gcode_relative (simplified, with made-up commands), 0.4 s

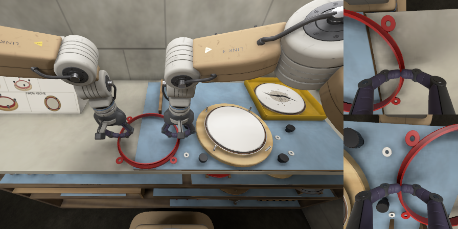R 397 -20 29, 0 0 -100, 0 100 0, 0, tips 0 -8 130, 0 7 131. L 396 188 28, 0 -1 -100, 0 100 -1, 0, tips 0 7 130, 0 -7 130. Base. Head 0 49. Camera 109 1 484, 66 0 -75, 0 -100 0

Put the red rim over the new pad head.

T1 G91 G1 X0.5 Y-4.5 Z48.3
T2 G91 G1 X0.7 Y-4.6 Z48.5
